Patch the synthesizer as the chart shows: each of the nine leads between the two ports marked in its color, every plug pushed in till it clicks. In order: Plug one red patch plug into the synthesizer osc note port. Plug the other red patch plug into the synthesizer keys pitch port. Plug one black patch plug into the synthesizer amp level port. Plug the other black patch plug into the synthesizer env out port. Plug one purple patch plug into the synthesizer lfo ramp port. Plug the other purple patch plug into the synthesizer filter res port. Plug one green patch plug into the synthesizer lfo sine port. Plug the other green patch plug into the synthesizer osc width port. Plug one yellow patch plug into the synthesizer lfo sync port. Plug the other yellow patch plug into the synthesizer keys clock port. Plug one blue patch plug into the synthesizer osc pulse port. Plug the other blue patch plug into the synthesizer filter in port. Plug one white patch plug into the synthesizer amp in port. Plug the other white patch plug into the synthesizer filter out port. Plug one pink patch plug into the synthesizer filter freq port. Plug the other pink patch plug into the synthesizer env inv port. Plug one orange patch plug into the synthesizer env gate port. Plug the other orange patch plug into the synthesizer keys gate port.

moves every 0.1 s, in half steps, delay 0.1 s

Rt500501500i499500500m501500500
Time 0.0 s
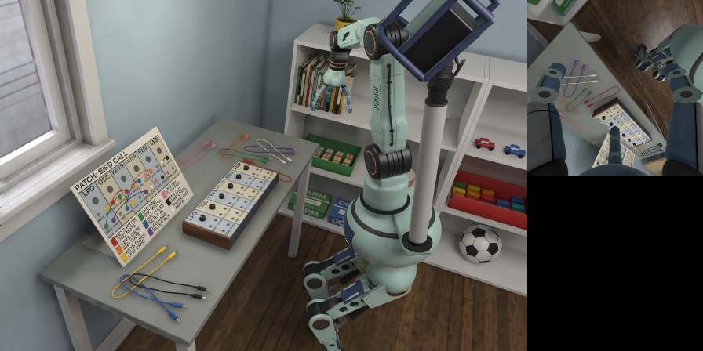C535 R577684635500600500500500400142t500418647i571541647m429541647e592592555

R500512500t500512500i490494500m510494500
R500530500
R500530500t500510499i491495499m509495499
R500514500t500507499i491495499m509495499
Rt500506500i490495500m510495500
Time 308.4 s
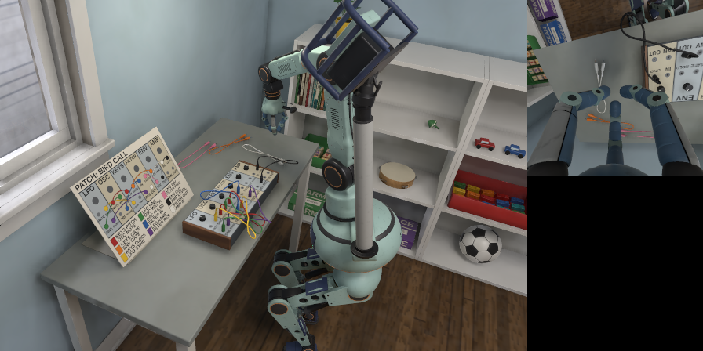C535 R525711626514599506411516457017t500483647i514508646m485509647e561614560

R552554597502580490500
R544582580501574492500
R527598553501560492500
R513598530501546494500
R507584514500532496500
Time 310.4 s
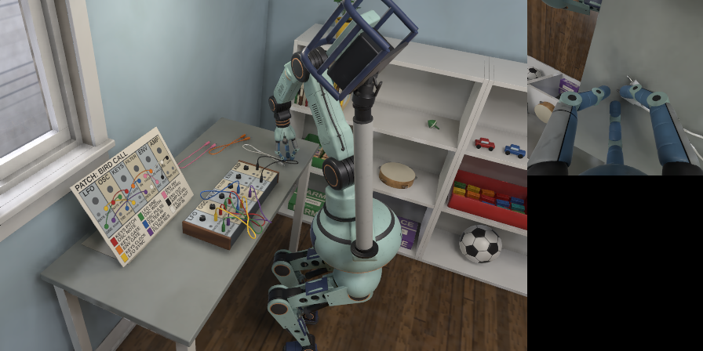C535 R543754642523596487417527549017t500483647i514508646m485509647e546629595

R489512504
R482502505
R479500508
R478500510
R482500507
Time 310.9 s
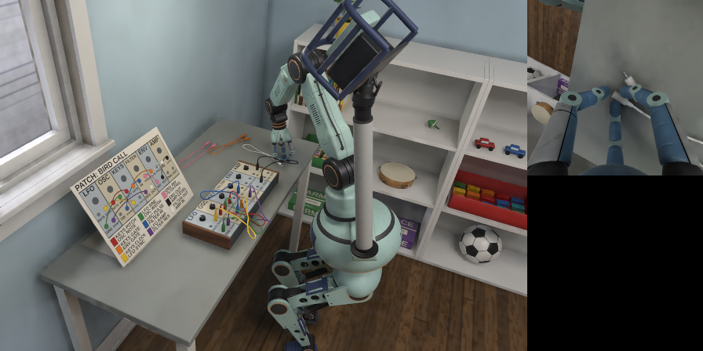C535 R539757644523596487417527549017t500483647i514508646m485509647e544632598

R487498505
R494500504
R499502506
R501502507
R503504503
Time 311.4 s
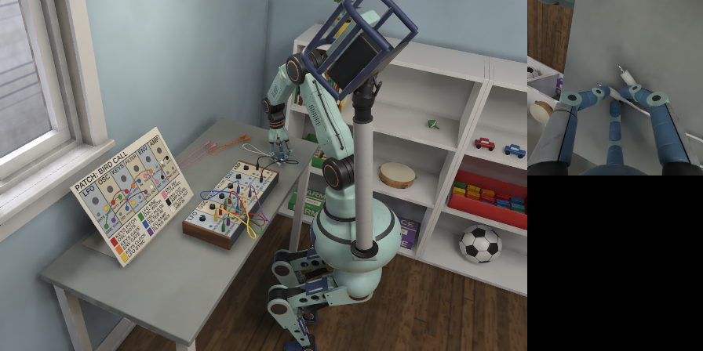C535 R537757645523596486417527549017t500483647i514508646m485509647e543633599

R502504501
R500504500
hold
R500504500
Ri501501501
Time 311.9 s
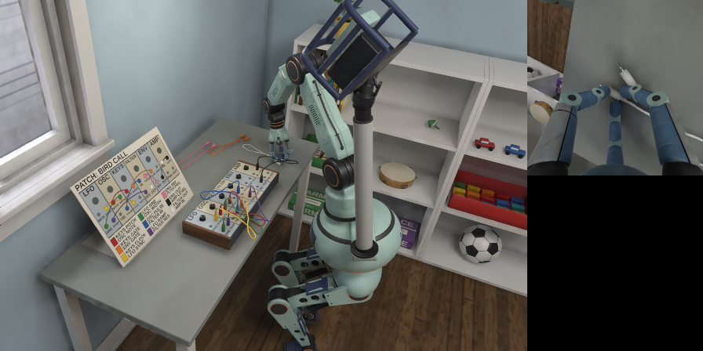C535 R537757646523596486417527549017t500483647i514508646m485509647e543633599

hold
Rt500499500
Ri501500500
Ri501500500
hold
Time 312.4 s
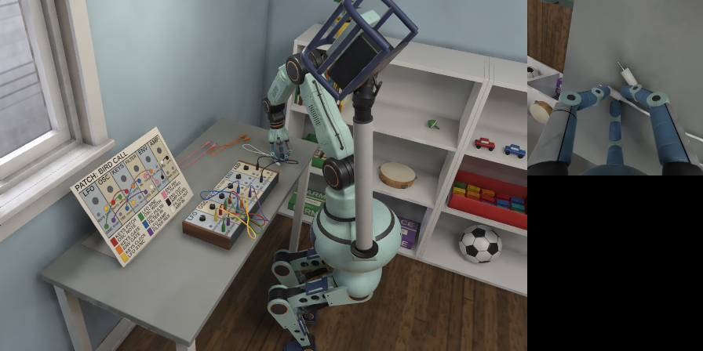C535 R537757646523596486417527549018t500483646i515509647m485509647e543633599

Ri500500499
R502504501
hold
R504504500i500500501
R505504498i500500501
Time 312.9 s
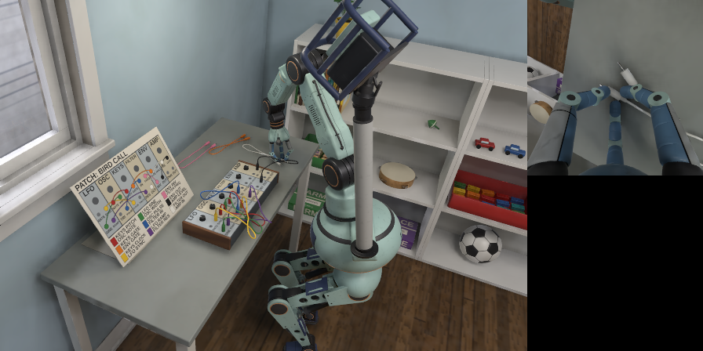C535 R537757646523596486417527549018t500483646i515508646m485509647e543633599

R506504496t500499501
R506504496
hold
hold
Rt500498502
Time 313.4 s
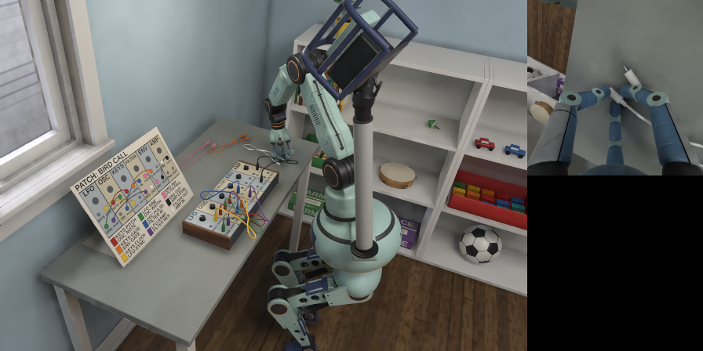C535 R538757646523596486417527549017t500484646i515508647m485509647e543633599

hold
hold
hold
hold
hold
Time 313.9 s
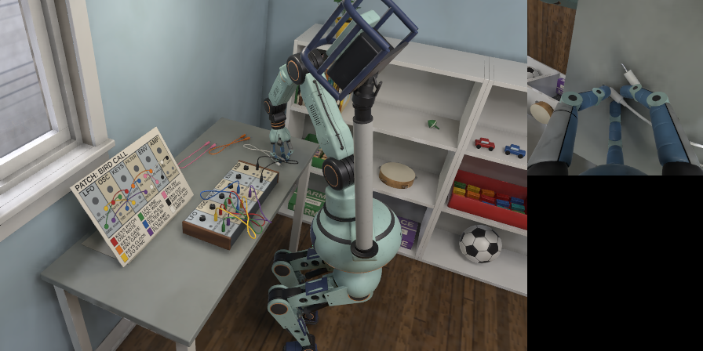C535 R538757646523596486417527549017t500484647i515508647m485509647e543633599

Rt500498501i489494497m511493497
Ri486492495m514492495
Ri486492494m514492494
Ri483491490m518491490
Ri483493490
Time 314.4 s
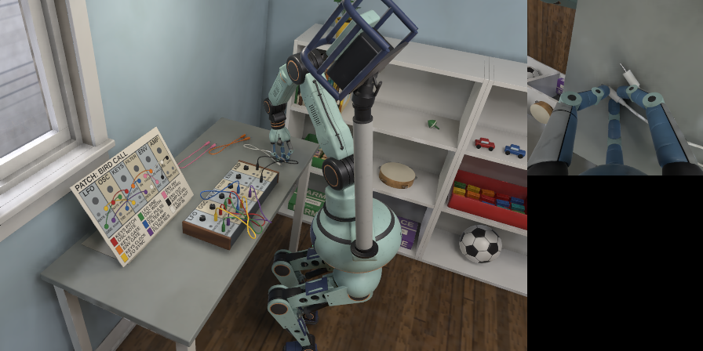C535 R538757646523596486417527549012t500482647i512504647m489504647e543633599

Rm517494490
Rt500501500i483495491
hold
hold
R499484493
R495462487
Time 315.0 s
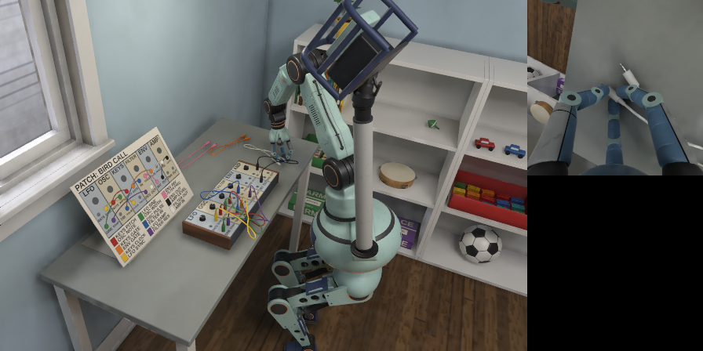C535 R538757646523596486417527549012t500482648i511504647m489503646e543633599

R488432482
R484410478
R481394474
R481390470498502499500
R475390463498512499500
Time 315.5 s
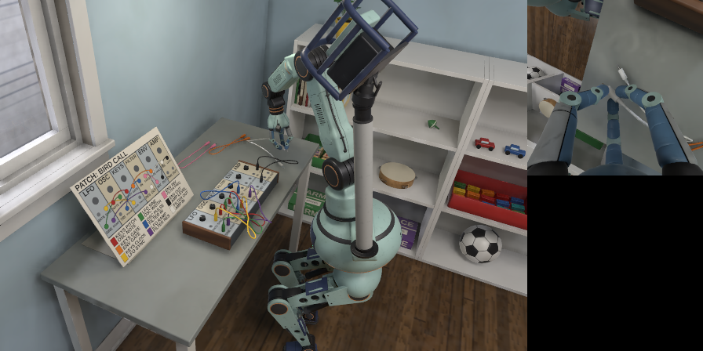C535 R534735640523596487417526550012t500481648i511503646m489503646e548624586

R467394455499526502500
R460416441501550503500
R454438430504574506500
R454466430512584512500
R454482430521584516500
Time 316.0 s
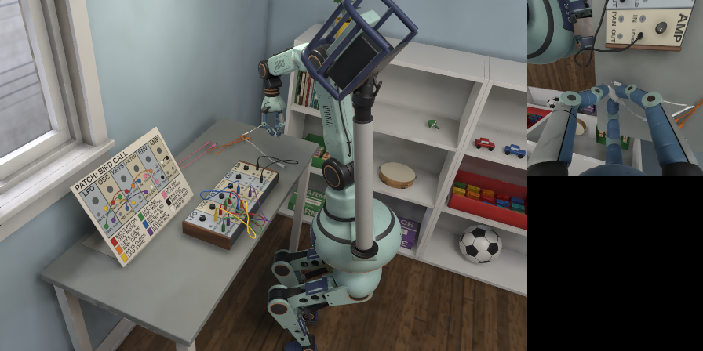C535 R524712625513598483445522581012t500481648i511503646m489503646e556617570

R458496431531580514500
R462504437539574511500
R465512445542564508500
R472516455542552503500
R474522460544546500500
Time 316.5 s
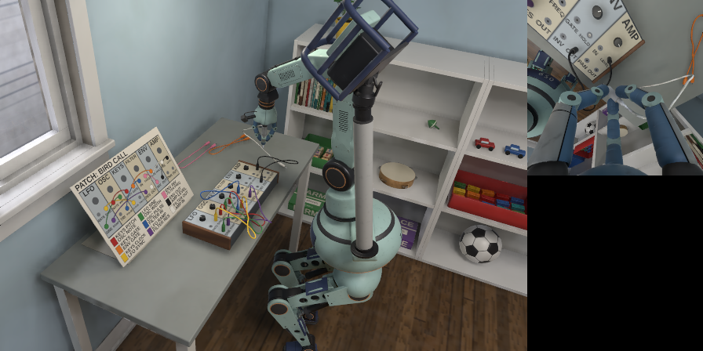C535 R513713609501599514508486599012t500481648i511503646m489502646e570612551

R475530463546544494500
R478536466546542490500
R477546473549540487500
R480558476552540481500
R486562483543532482500
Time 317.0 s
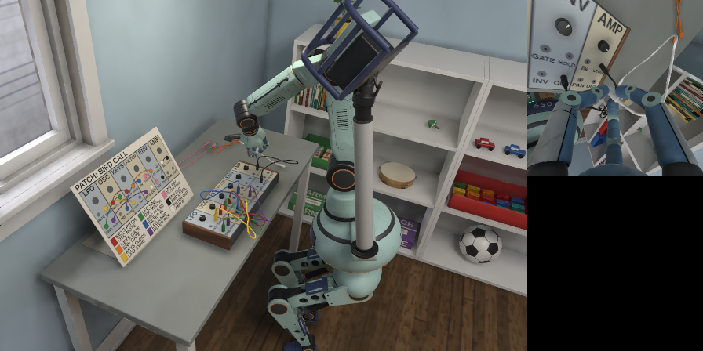C535 R508723602524582552538443573012t500481648i511503646m489502646e561614557

R491556490524518491500
R498548495
R499532497
R500518500500500500500
R500510500
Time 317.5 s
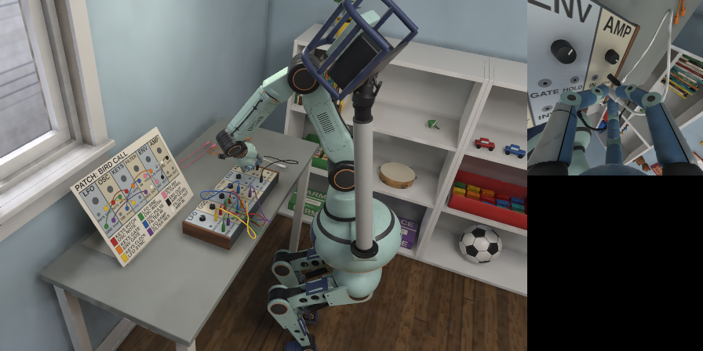C535 R506735600536571561541429558012t500481648i511503646m489502646e538623558

hold
hold
hold
hold
hold
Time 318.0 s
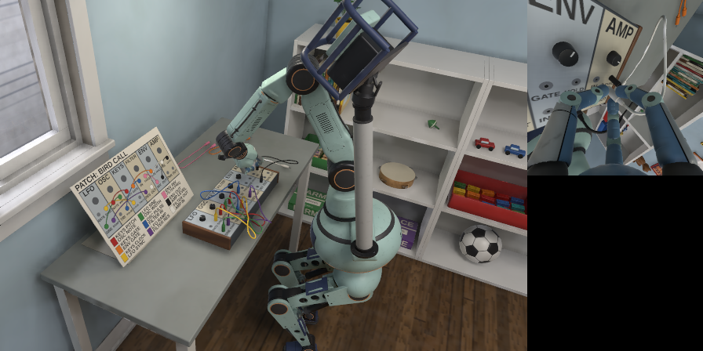C535 R506735600536571561541429558012t500481648i511503646m489502646e537623558

hold
hold
hold
hold
hold
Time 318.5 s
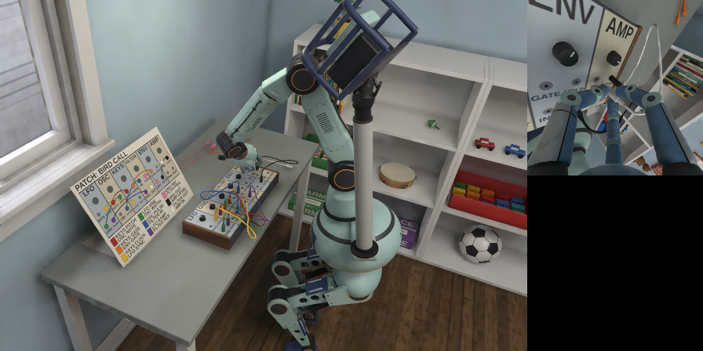C535 R506735600536571561541429558012t500481648i511503646m489502646e537623558

hold
hold
hold
R499508497
R498514495
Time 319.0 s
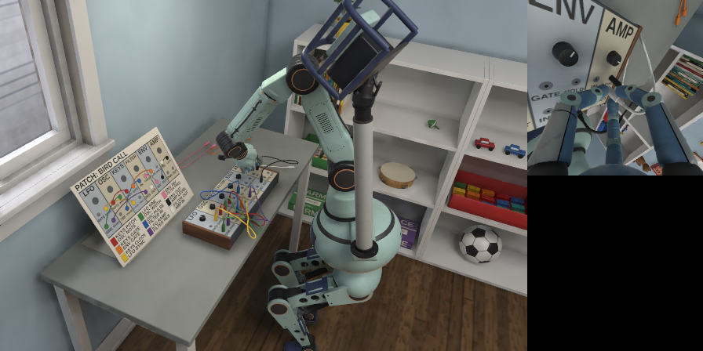C535 R506736600536571561541429558012t500481648i511503646m489502646e537623558

R499514497
R500512500
R500510500
R500508500
R500506500
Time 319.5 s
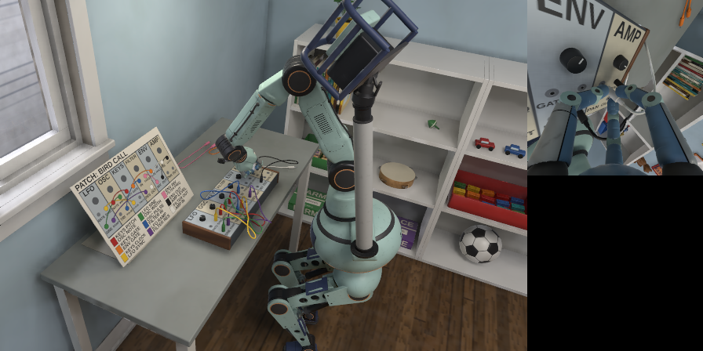C535 R506739599536571561541429558012t500481648i511503646m489502646e535625558

R500504500
hold
hold
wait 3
R498502499
R499504497
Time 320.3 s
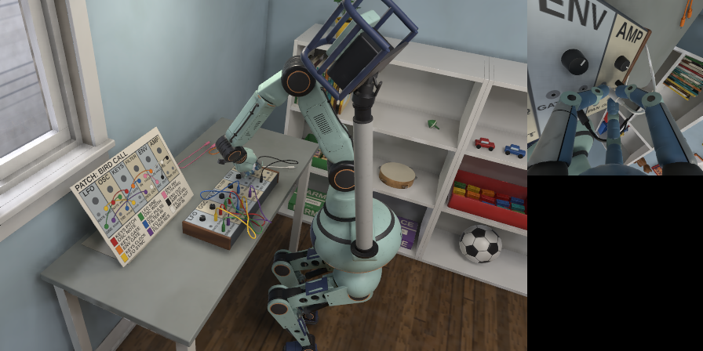C535 R506740599536571561541429558012t500481648i511503646m489502646e534625558

R499506497
R498508499
R498508499
R500508500
hold
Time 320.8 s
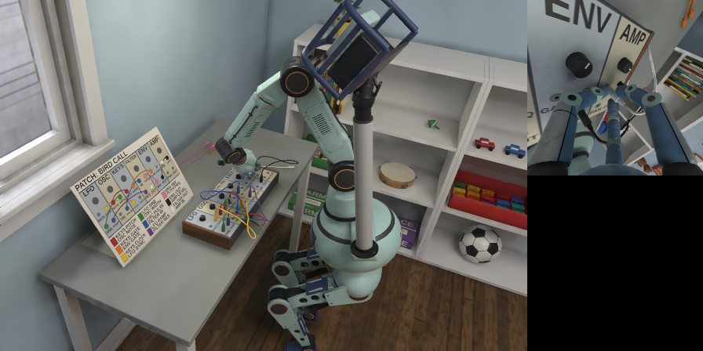C535 R506741599536571561541429558011t500482648i511503646m489503646e533626558

hold
hold
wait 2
R499502502491504505500i491498496m509497496
R501500503484506512500t500501500i499500500m501500500
R502498505468512523500t500497500i502501500m498501500
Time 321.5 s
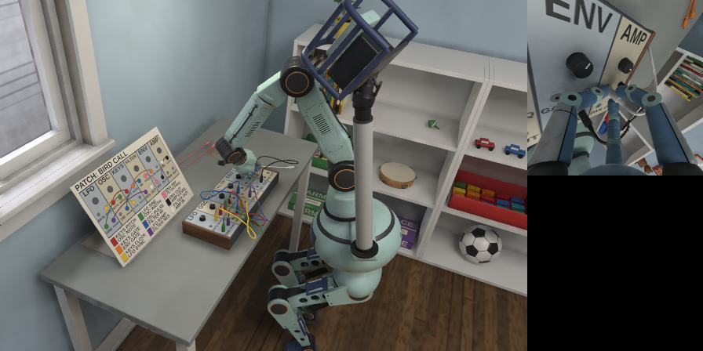C535 R506741599536571560541430558011t500482648i511503646m489503646e534625559

R504496506455516533500t500495500i503502500m497502500
R505492509448518538500i506505499m494505499
R504492511447520540500t500499500i506506500m495506500
R504494511453518536500t500501499i503505500
R502496510463514530500
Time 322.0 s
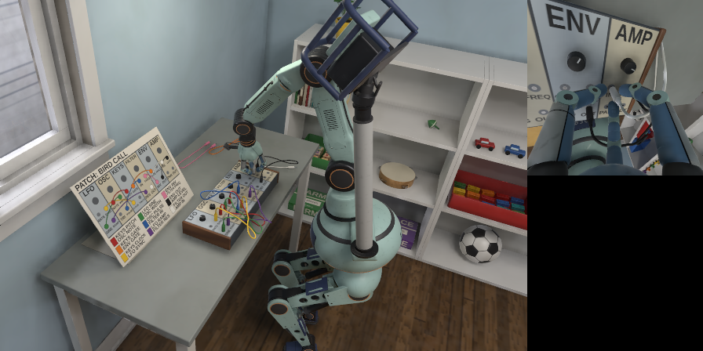C535 R506741599519595525564468570021t500478648i516506646m485506646e551617562

R502498505476508520500t500501499m500501500
R499498502486504511500
hold
hold
hold
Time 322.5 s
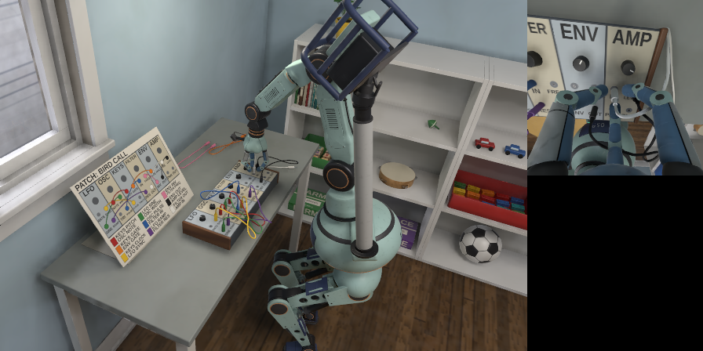C535 R506740600500600500574500567025t500479647i518510646m482510646e555616563

R499500497t500505500i496498500m504498500
R500500496
R499500497t500505500i496498500m504498500
Rt500505500i495498500m504498500
Rt500505500i496498500m504498500
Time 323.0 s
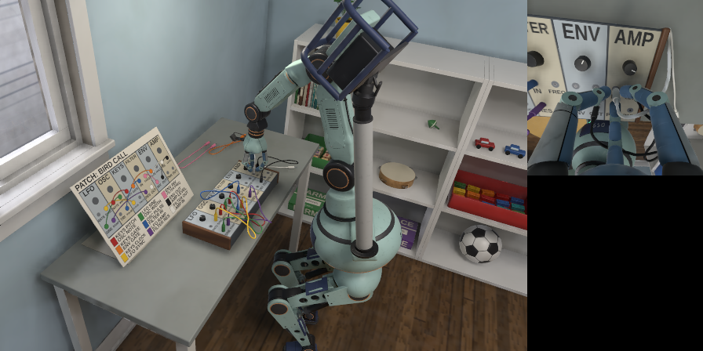C535 R506740599500600500574500567015t500485647i514508647m486508647e555616563

Rt500505500i495498500m504497500
Rt500505500i495497500m500500499
Rt500503500i500500499m499500500
R501506498t500509495i488493493m513493493
R499512497t500515491i479488486m522487487
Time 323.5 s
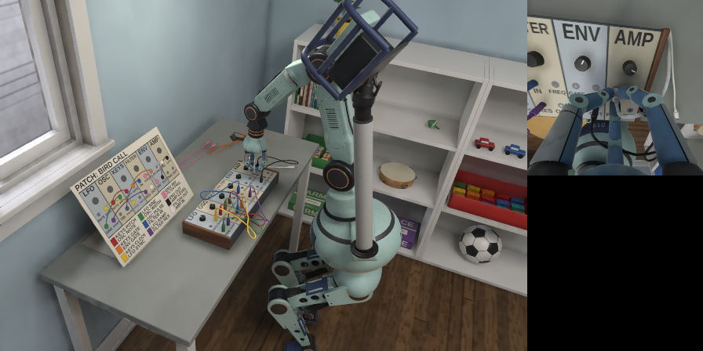C535 R506740599500600500574500567009t500490647i511506648m487507647e555616563

R499514497t500516490i478487485m523487485
R499518497t500517489i476486483m525486483
R499520497t500519488i474485481m527485481
R501520498t500521486i472484478m529484478
R501514498
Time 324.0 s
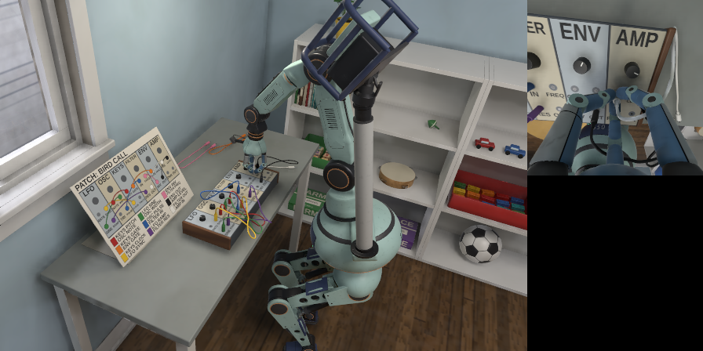C535 R505743599500600500574500567004t500493645i510504646m489506646e553617564

Rt500520487
R500508500
R500504500
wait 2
R500502500t500517489i474487481m526485481
R500498500t500507495i485494491m515491491
R501490498t500495501i499502499m502499499
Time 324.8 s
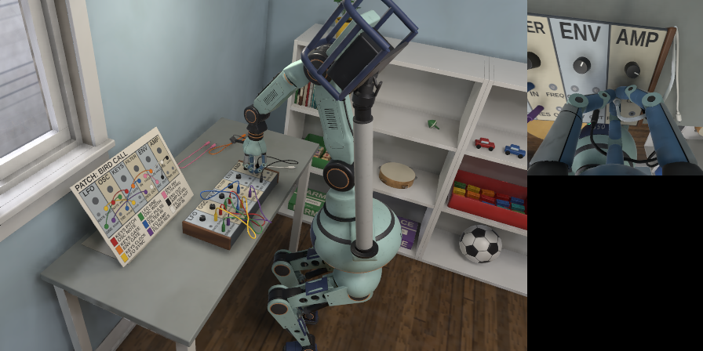C535 R506743599500600500574500567004t500493645i510503646m489506646e553617564

R501476498t500491502i504505501m496502501
R498454499t500491501i504506500m496503500
R500442500t500494501i503505500
R504444506t500498500i502502500m499501500
R508446512499498502500i500500501
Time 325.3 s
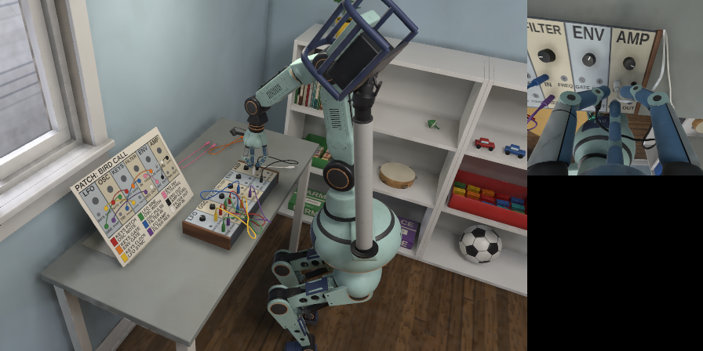C535 R506732599500600500574500567018t500483646i515509646m485509646e559615560

R516434524496484505500
R525422537490468507500i499499500
R537430555488456508500
R546446570485446509500
R552468582484438506500
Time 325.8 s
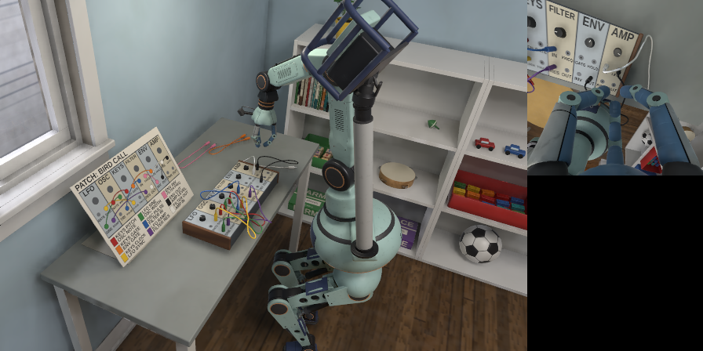C535 R512714609494600492554510584018t500483646i514509647m485508646e566613554

R556486588485434504500
R557498590487430501500
R556504588489430500500
R554516585490430498500
R553532582493430497500
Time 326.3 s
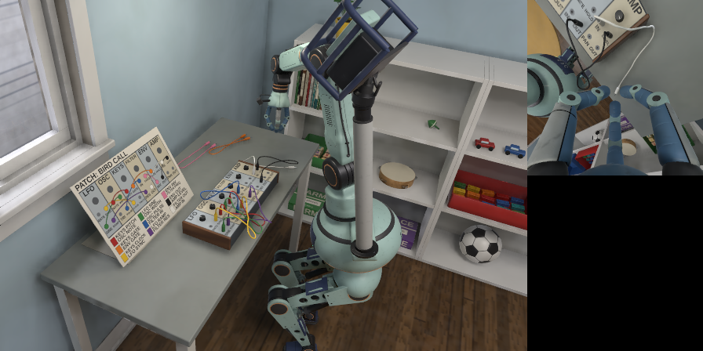C535 R528711631500597477494523597018t500483646i514509647m485508646e558616570

R545556572497434497500
R535576555500438496500
R523590536502444496500
R513594521501454498500
R507582510501470498500
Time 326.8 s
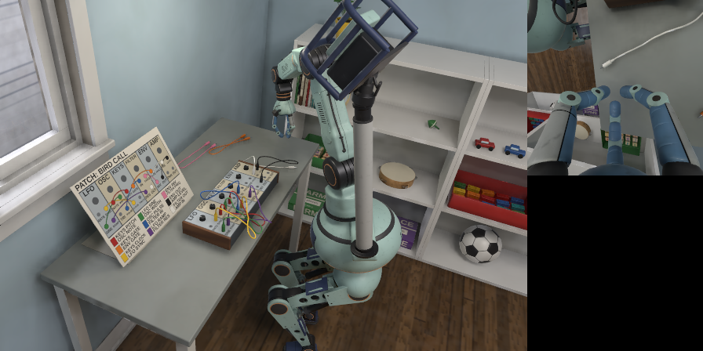C535 R538727646515596477446527580018t500483646i514509647m485508646e552623588

R504566506502482501500
R503544503502492501500
R501526503
R500512500
R500504500
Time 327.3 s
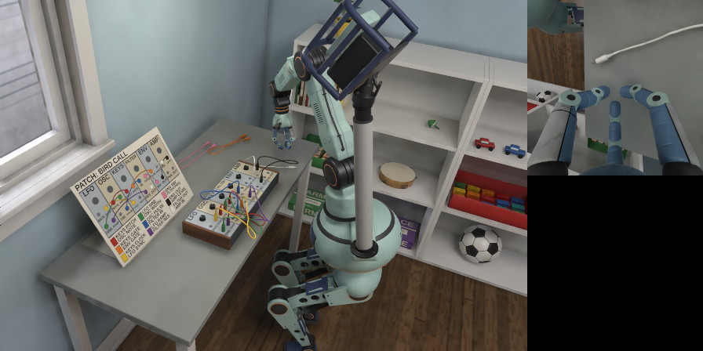C535 R539742648518596480434527570018t500483646i514509647m485508646e548628595

hold
hold
R505500489500496500500
R510500478500488500500
R509498480500466500500
R506500487500446500500
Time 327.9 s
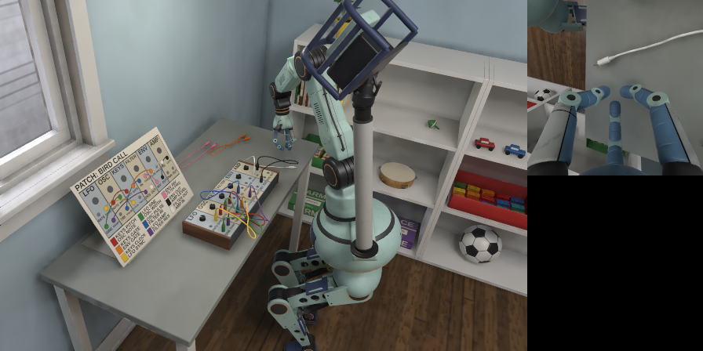C535 R540742645519596481431527568018t500483646i514509647m485508646e549627593

R501500492500432500500
R501500492500424500500
R501498492501428498500
R503500493501436498500
R504500491500452500500
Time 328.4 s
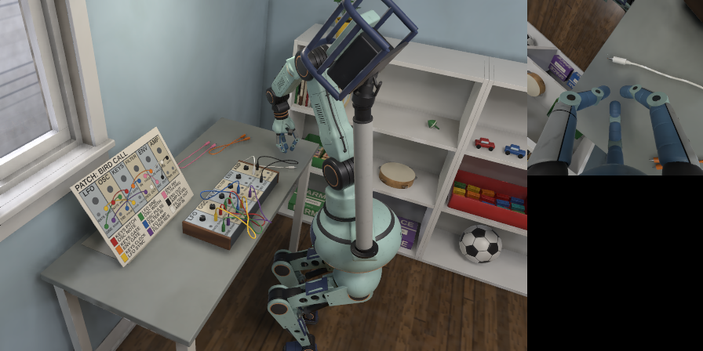C535 R541742643526596496405527515018t500483646i514509647m485508646e549624586

R505500489500466500500
R506498487500482500500
R506500485
R504500491
R502500496
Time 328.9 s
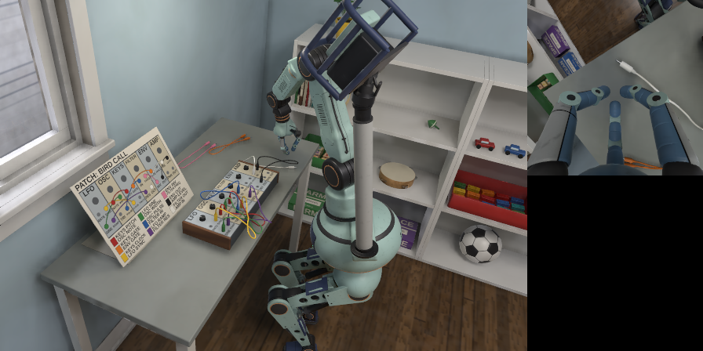C535 R542742641526596503404527488018t500483646i514509647m485508646e550621581

hold
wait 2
R505514485
R510530472
R512544468500498500500
R510550472
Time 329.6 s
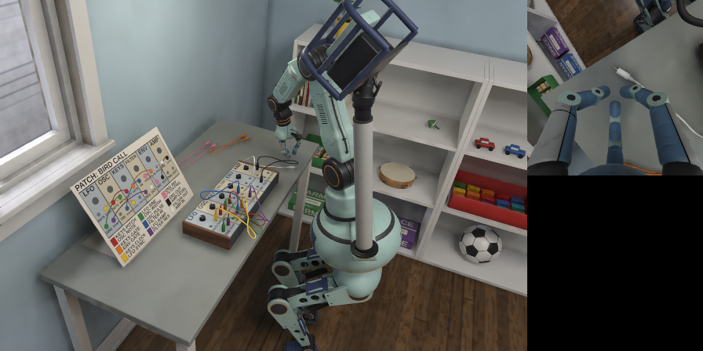C535 R544746637527596503404527489018t500483646i514509647m485508646e550621581

R506546481
R502538490
R501526498
R500516500
R500508500
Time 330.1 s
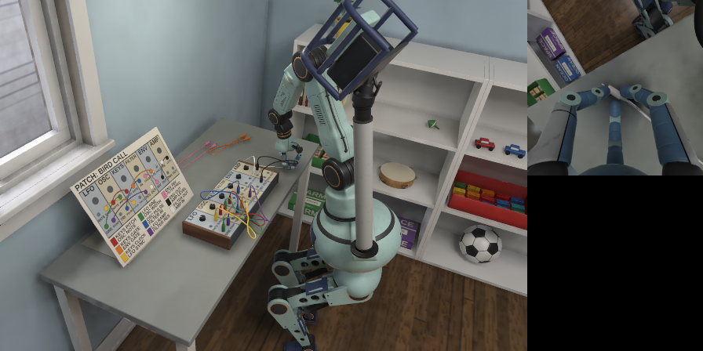C535 R545756632527596503404527488018t500483646i514509647m485508646e546624585

R500504500
hold
hold
R502502501
R506502501
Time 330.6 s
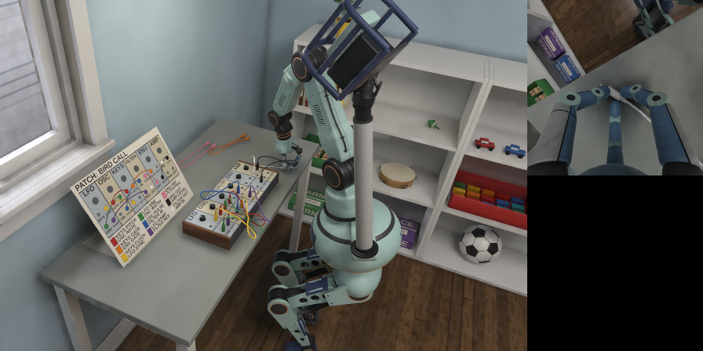C535 R545757632527596503404527488018t500483646i514509647m485508646e546625586

R508504501t500500501
R506504501
hold
R502502501
Rt500499501
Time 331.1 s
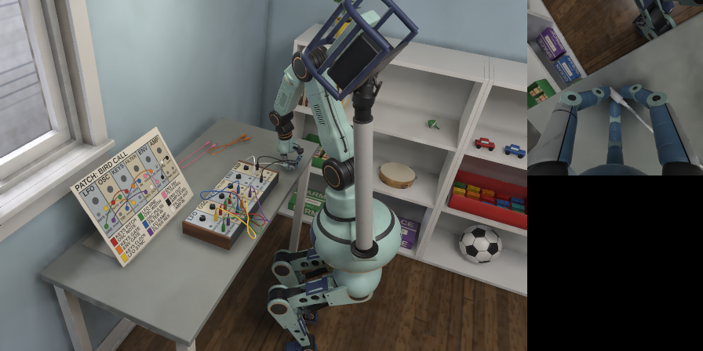C535 R546757633527596503404527488017t500484646i514509647m485508646e546625586

hold
hold
Ri486492495m514492495
hold
Ri486492494m514492494
